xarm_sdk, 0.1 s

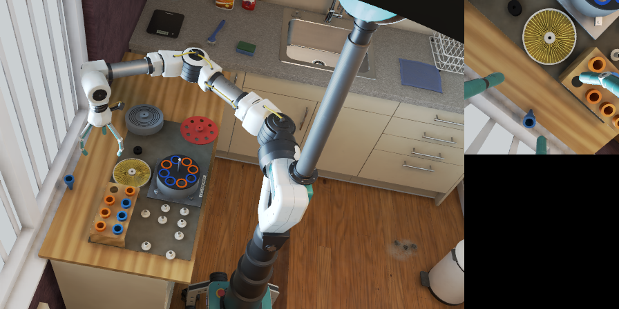R 610 -306 224, -1 0 -100, -5 100 0, 118, tips 0 -65 200, 57 33 200, -57 33 200. Base. Camera 388 828 1610, -14 -62 -77, -99 5 14
arm.set_servo_cartesian([609.6, -305.6, 223.8, 179.8, -0.5, -177.3])
arm.set_gripper_position(575)
arm.move_thumb(0.0, -65.1, 199.7)
arm.move_index(57.2, 32.7, 199.8)
arm.move_middle(-57.1, 32.7, 199.8)
base.move(0.0, 0.0, 0.0)

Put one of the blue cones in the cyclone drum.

arm.set_servo_cartesian([665.7, -286.2, 179.2, 180.1, 0.0, -175.8])
arm.set_gripper_position(483)
arm.move_thumb(0.0, -54.1, 199.8)
arm.move_index(47.2, 27.7, 199.8)
arm.move_middle(-47.1, 27.7, 199.8)
base.move(0.1, 0.0, 0.0)
